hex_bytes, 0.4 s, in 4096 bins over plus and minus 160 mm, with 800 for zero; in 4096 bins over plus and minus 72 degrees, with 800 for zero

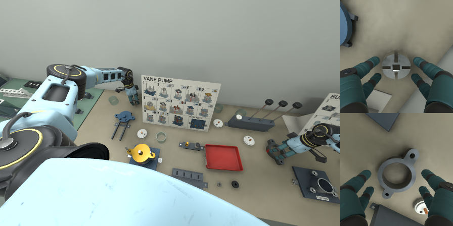R 596 614 165, 0 100 0, -90 0 -44, 91, tips 19 -54 131, 19 54 131, -19 53 131, -19 -54 131. L -253 631 529, 1 100 0, -27 0 96, 60, tips 18 38 131, 19 -38 131, -19 -38 131, -19 38 131. Base. Head 21 57. Camera 1445, 0 84 55, 100 0 0

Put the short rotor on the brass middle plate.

8008008008008008002D48008008008008008008008008008008008007FB7FE84F8088047F974E800800800800800800800800800800800800800800800800800
